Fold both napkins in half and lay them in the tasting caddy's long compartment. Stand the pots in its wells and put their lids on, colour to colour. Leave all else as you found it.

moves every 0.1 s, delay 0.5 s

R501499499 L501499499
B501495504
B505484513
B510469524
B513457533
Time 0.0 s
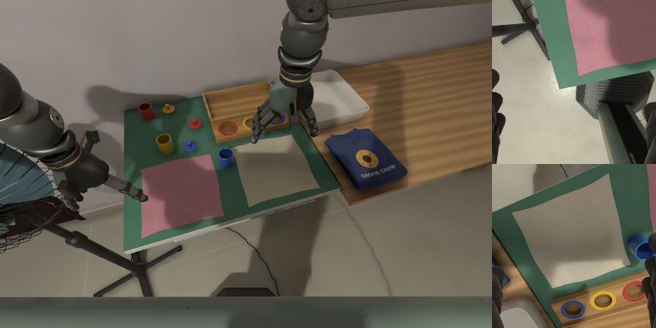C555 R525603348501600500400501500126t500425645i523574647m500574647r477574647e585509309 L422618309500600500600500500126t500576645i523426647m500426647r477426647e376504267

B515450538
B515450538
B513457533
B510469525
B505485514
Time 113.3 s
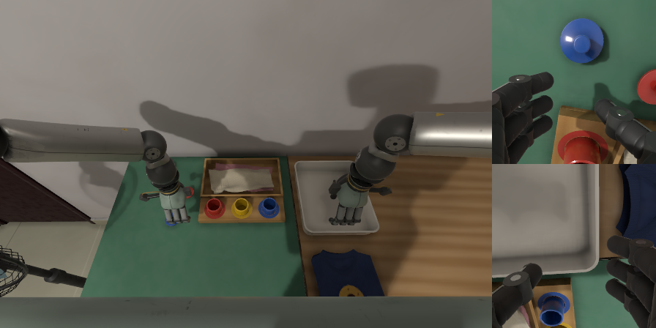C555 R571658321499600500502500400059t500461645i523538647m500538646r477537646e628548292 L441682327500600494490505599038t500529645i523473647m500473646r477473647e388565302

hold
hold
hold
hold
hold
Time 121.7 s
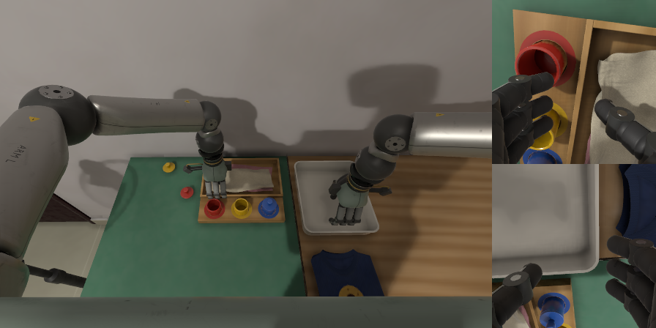C555 R571658321499600500501500400059t500461645i523538647m500538646r477537646e627548292 L471675348500600490496510599038t500529644i523473646m500473646r477473646e418565318

L485515502
L495508500
L499502499
hold
hold
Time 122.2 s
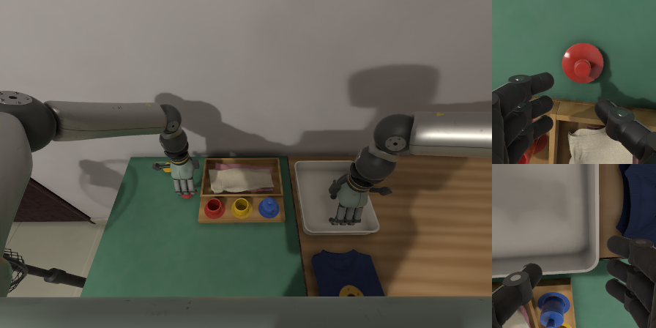C555 R571657321499600500502500400059t500461645i523538647m500538646r477537646e628548292 L445682354500600493498507600038t500529644i523473646m500473646r477473646e406566313

L500499499
hold
L501499499
hold
hold
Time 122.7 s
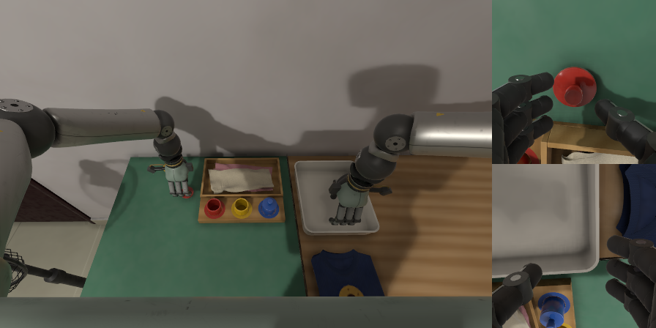C555 R571657321499600500502500400059t500461645i523538647m500538646r477537646e627548292 L443686355500600494498506600038t500529644i523473646m500473646r477473646e406567313

hold
L499506499t500498500i500503500m500503500r500503500
L499513499t500494500i500506500m500506500r500506500
L499515499t500491500i500510500m500509500r500509500
L499513499t500489500i500511500m500511500r500511500
L500508499t500497500i500500501m500500501r500500501
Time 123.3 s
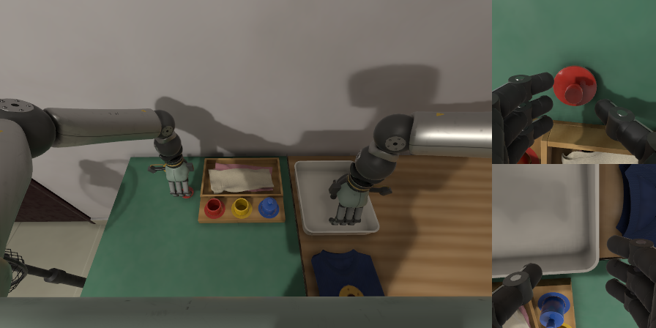C555 R571657321499600500502500400059t500461645i523538647m500538646r477537646e627548292 L443686355500600494498506600038t500529644i523473646m500473646r477473646e406567313

Lt500497500i500501500m500501500r500502500
Lt500496499i500501499m500502499r500501499
Lt500494499i500505499m500505499r500505499
Lt500500501i500501500m500501500r500501500
Lt500502501i500503501m500499501r500503501
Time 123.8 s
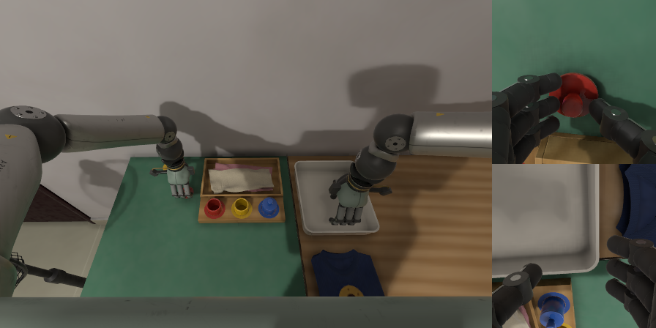C555 R571657321499600500502500400059t500461645i523538647m500538646r477537646e627548292 L443692355500600494498506600020t500520644i523483647m500482646r477483646e409572313

Lt500499500i500499500m500501500r500499500
L500498499t500494498i500503499m500504499r500502499
L500492498t500493498r500502499
L502484497m500504499
L509475493m500505499r500502500
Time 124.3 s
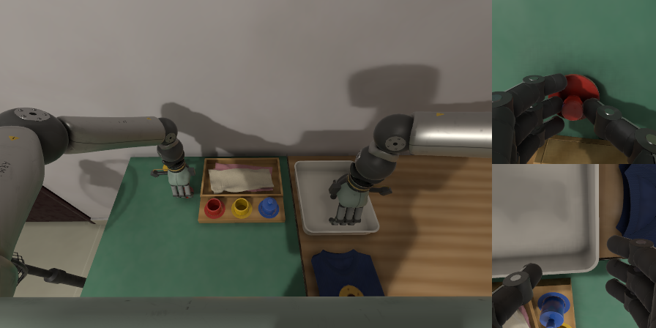C555 R571657321499600500502500400059t500461645i523538647m500538646r477537646e627548292 L443693355500600494498506600018t500518645i523485647m500482647r477485647e409572313

L517470488i500501500
L525471482m500506498
L532476478i500501500m500507498r500501500
L535484475e511494506
L537489474499500500500e517497508
L535492475
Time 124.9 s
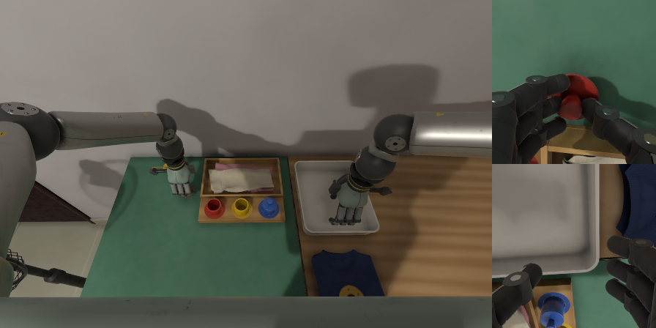C555 R571657321499600500502500400059t500461645i523538647m500538646r477537646e628548292 L445686353500600494498506600015t500515644i523487646m500482647r477487646e407568313

L530494479
L520497484
L512500490
L505501495
hold
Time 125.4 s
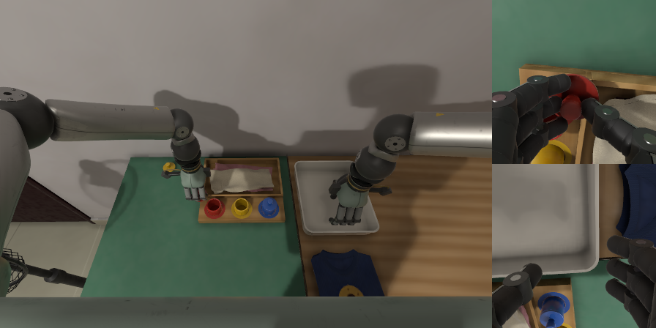C555 R571658321499600500502500400059t500461645i523538647m500538646r477537646e627548292 L464675341500600494498506600015t500515644i523488646m500482647r477488646e410563316

L499499499
hold
hold
hold
L500502500498500500500
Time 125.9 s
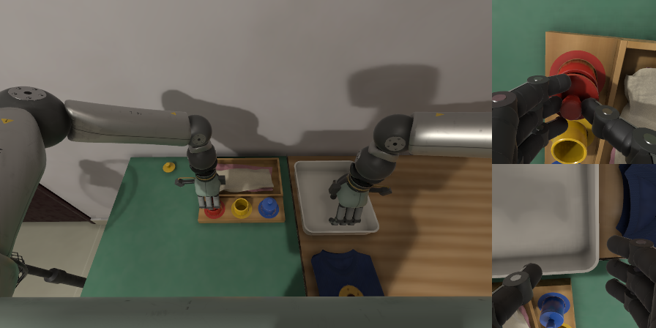C555 R571658321499600500502500400059t500461645i523538647m500538646r477537646e627548292 L473674335500600494498506600015t500515644i523488646m500482647r477488646e414564317

L500505502496500500500
L500507501
L499507500
L499507499500500500500
L499506499
L499503499
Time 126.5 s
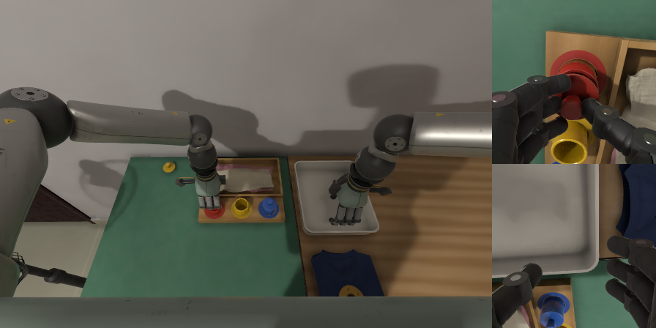C555 R571658321499600500502500400059t500461645i523538647m500538646r477537646e627548292 L473676336500600491498509600015t500515644i523488646m500482647r477488646e415565317

hold
hold
Lt500498500m500506498
L499500498t500499500m500502500
Lt500501500m500499500
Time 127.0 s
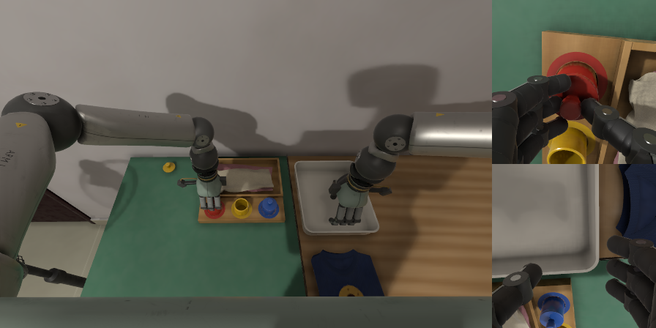C555 R571658321499600500502500400059t500461645i523538647m500538646r477537646e627548292 L473679336500599490498510599015t500515644i523488646m500482647r477488646e416567317

L499499499i500499500r500499500
L499491499t500501500i500498500m500499500r500498500
L497483500500499500500t500502500m500499500
L490479507501495499500t500503500i500496500m500497500r500496500
L480481515502490498500t500507500i500492500m500494499r500491500
L473489522502486497500t500511501i500488501m500492500r500488501
L470498525503484496500i500490501m500494500r500490501
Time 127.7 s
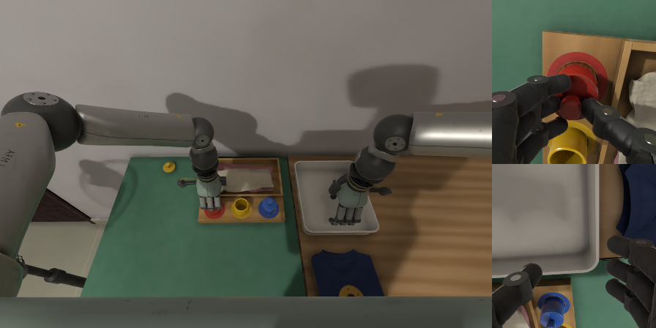C555 R571658321499600500502500400059t500461645i523538647m500538646r477537646e627548292 L473677336500599490498510599018t500516644i523487646m500480647r477488646e416566317

L468504526503483496500m500498500
L468506526503483496500t500504500i500497500r500497500
L470508525503484497500e487504492
L470509525504483497500i500499500e490505494
L470509525504483497500
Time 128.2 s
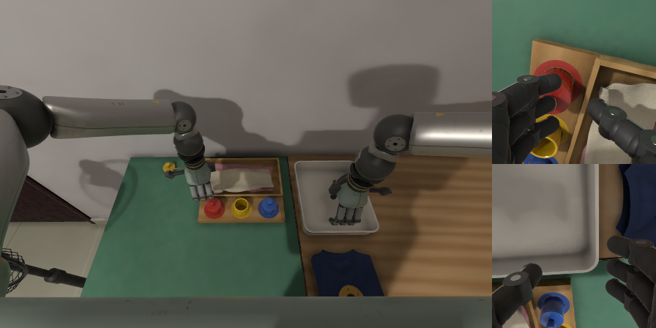C555 R571658321499600500502500400059t500461645i523538647m500538646r477537646e627548292 L462670345505600494479507597034t500525645i523476646m500473647r477476646e405563313

L469510525503483496500
L469510525503484496500
L469510526504484497500
L469510525504483497500
L471509525504483496500
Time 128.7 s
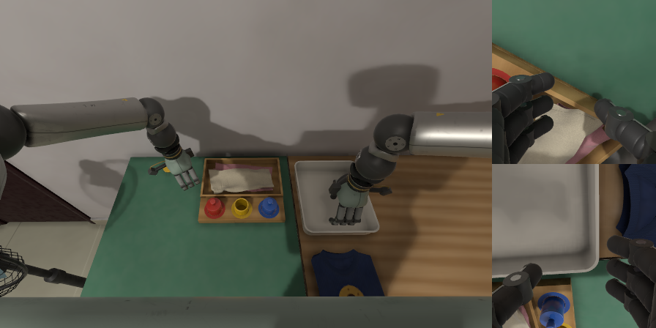C555 R571658321499600500502500400059t500461645i523538647m500538646r477537646e627548292 L446675360512599502449504586038t500528645i523474646m500473647r477474647e397565308

L471509525503484497500
L473509523503485497500
L479506518503487498500
L485504511502492499500
L493501506502496499500
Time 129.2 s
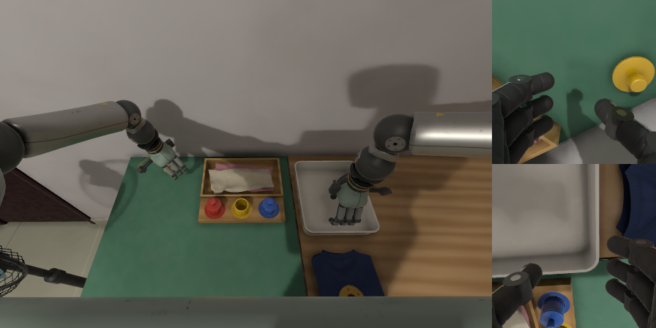C555 R571658321499600500502500400059t500461645i523538647m500538646r477537646e628548292 L429681375517598513425505566038t500528645i523474646m500473647r477473647e395571305

hold
hold
hold
hold
L500506500t500499500i500501500m500503500r500502500
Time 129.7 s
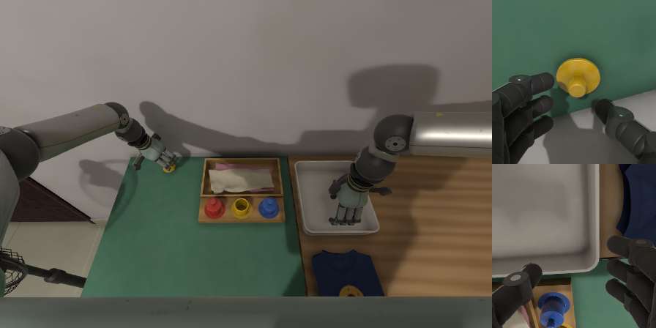C555 R571658321499600500502500400059t500461645i523538647m500538646r477537646e628548292 L419685384518596519414506550038t500528645i523474646m500473647r477473647e397576306

L501513501t500495500i500505500m500506500r500505500
L501515500t500492500i500508500m500509500r500508500
L500513499t500489500i500511500m500511499r500510500
L500507498t500490500i500506500m500506499r500505500
Lt500495500i500505500m500506500r500505500
Li500501500m500501500r500501500
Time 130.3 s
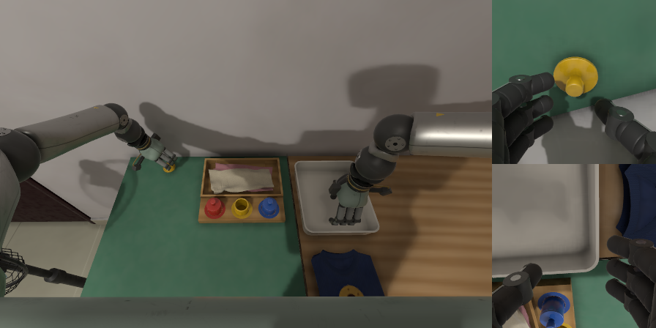C555 R571658321499600500501500400059t500461645i523538647m500538646r477537646e628548292 L419687385518596520414506550036t500528645i523474646m500474647r477474646e400578306

L500499499t500498499i500501500m500502500r500501500
Lt500495498i500502499m500503499r500502499
hold
L500499498t500494498i500503499m500505498r500503499
L500498498
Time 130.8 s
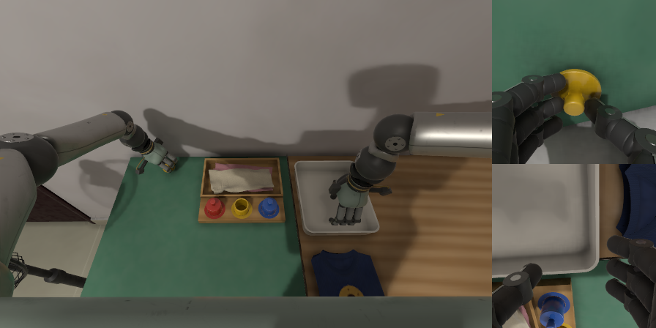C555 R571658321499600500502500400059t500461645i523538647m500538646r477537646e628548292 L420692385518596520414506550016t500518645i523484647m500484647r477484647e402580307

L503491496500501500500
L508485493500502500500
L520482486500504500500t500496499i500501500m500506498r500501500
L532483478500507500500
L539484474499509500500e491488498
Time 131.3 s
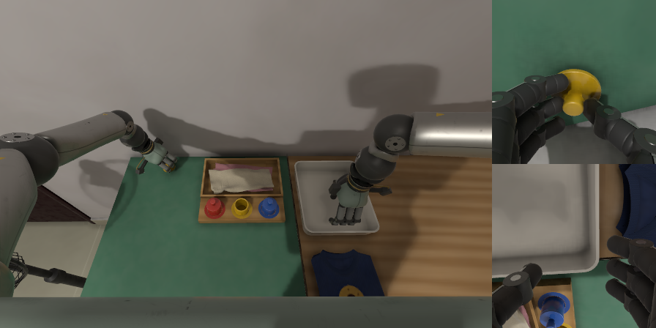C555 R571658321499600500501500400059t500461645i523538647m500538646r477537646e628548292 L419692385518596520414506550015t500516644i523487646m500484647r477486646e402580307

L542483474500509500500e495488501
L542484473500509500500
L542485472499510500500
L543486472499510500500
L544487473500510499500
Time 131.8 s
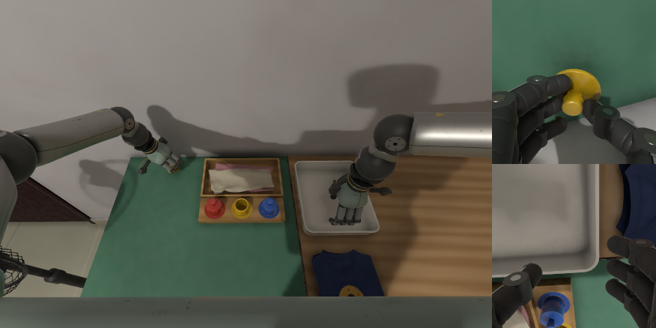C555 R571658321499600500502500400059t500461645i523538647m500538646r477537646e628548292 L430684378519596518418505557015t500516644i523488645m500483647r477488646e394574304

L543489472500510499500
L543490472500510500500
L543490472499509500500e516498511
L544491472499509500500e520498513
L544495472500510500500e522502512
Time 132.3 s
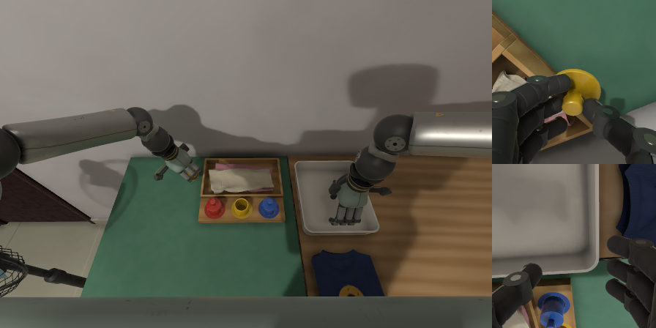C555 R571658321499600500502500400059t500461645i523538647m500538646r477537646e628548292 L454676363522597514430505571015t500516644i523488645m500483647r477488646e393571305

L543499472500510500500e523505511
L541501473500510500500e526506511
L536502475499509500500e526506510
L526503482499506499500
L515504489500503499500m500507498r500501500
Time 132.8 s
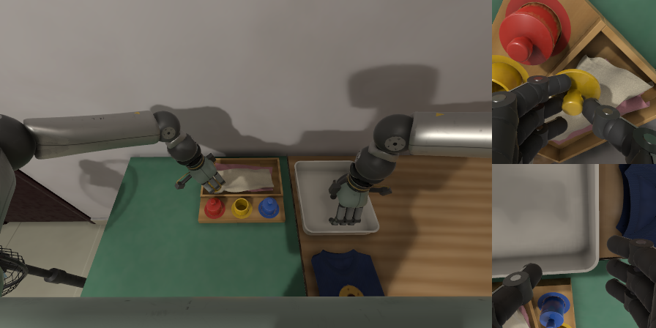C555 R571658321499600500502500400059t500461645i523538647m500538646r477537646e627548292 L478671348524597510444505583015t500516644i523488645m500483647r477488646e402570310

L506502495
hold
hold
L499499499
hold
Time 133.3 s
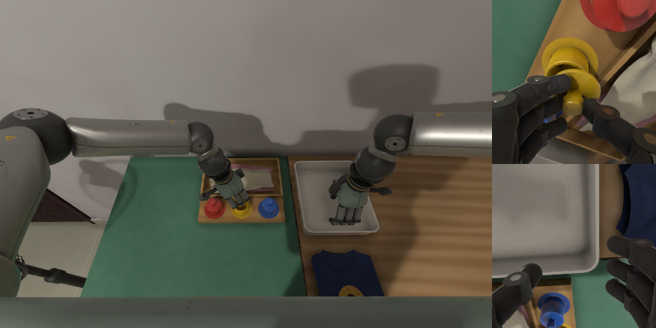C555 R570658321499600500502500400059t500461645i523538647m500538646r477537646e627548292 L496673336526597506457506590015t500516644i523488645m500483647r477488646e412574314

L498502499498500499500
L497504499496500498500
L497506499496500498500
L498507499
L499507498
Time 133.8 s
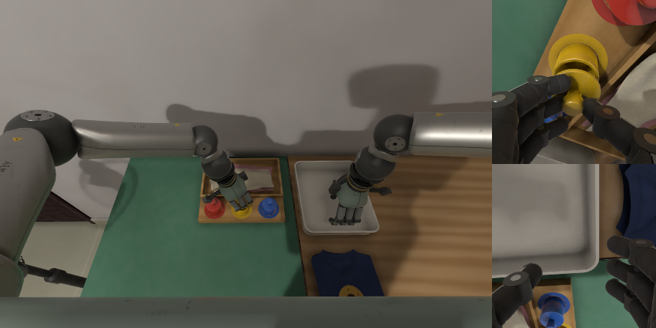C555 R571658321499600500502500400059t500461645i523538647m500538646r477537646e627548292 L498673336526596506458506590014t500516644i523488645m500484647r477489645e413574314

L500506499
L500503499
hold
hold
L499500499t500498500m500504499
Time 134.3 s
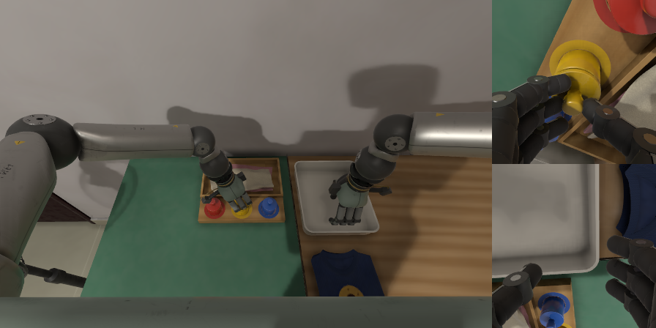C555 R571658321499600500502500400059t500461645i523538647m500538646r477537646e627548292 L497677335528596501458512590014t500516644i523488645m500484647r477489645e413576313

L499499499t500501500m500501500
Li500499500m500499500r500499500
L499498499
L499492499t500501500i500498500m500499500r500498500
L499483498t500502500i500498500m500499500r500498500
L497475497t500505500i500494500m500495500r500494500
L492473494t500509500i500490501m500492500r500490501
L480478486t500511500i500487501m500490499r500487501
